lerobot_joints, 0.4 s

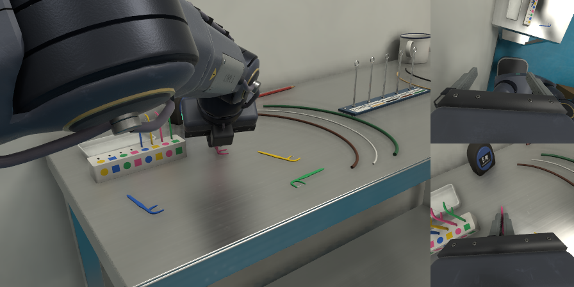R joints 15 75 45 60 -40 33 -39, 706 -2 820, 38 60 -70, 84 -54 0, 5. L joints 41 -27 47 98 -1 92 3, 289 194 1176, 17 0 -99, 0 -100 0, 110. Torso joints 465. Camera 290 -514 1089, 58 72 -39, 76 -65 -6
{"right_j1.pos": 14.7, "right_j2.pos": 75.0, "right_j3.pos": 44.8, "right_j4.pos": 60.0, "right_j5.pos": -40.4, "right_j6.pos": 33.1, "right_j7.pos": -39.4, "right_grip.pos": 5, "left_j1.pos": 41.1, "left_j2.pos": -27.3, "left_j3.pos": 47.5, "left_j4.pos": 98.5, "left_j5.pos": -0.8, "left_j6.pos": 91.8, "left_j7.pos": 2.7, "left_grip.pos": 100, "t1.pos": 464.8}

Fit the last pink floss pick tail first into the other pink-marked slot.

{"right_j1.pos": 12.7, "right_j2.pos": 67.8, "right_j3.pos": 46.2, "right_j4.pos": 62.6, "right_j5.pos": -42.7, "right_j6.pos": 37.3, "right_j7.pos": -36.7, "right_grip.pos": 0, "left_j1.pos": 41.0, "left_j2.pos": -27.4, "left_j3.pos": 47.4, "left_j4.pos": 98.6, "left_j5.pos": -0.7, "left_j6.pos": 91.8, "left_j7.pos": 2.6, "left_grip.pos": 100, "t1.pos": 465.4}
